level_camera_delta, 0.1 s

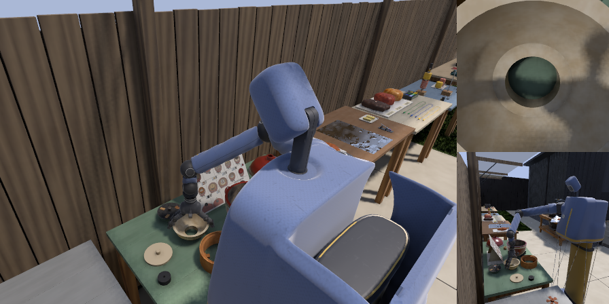R -162 1152 1144, -1 100 -1, -100 -1 -3, 152, tips 0 -113 161, 15 113 164, -15 113 164. Base. Camera 1211, 2 51 86, 100 -3 0

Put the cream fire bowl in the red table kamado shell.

R500500500t500522515i500478514m500479513 B500500500
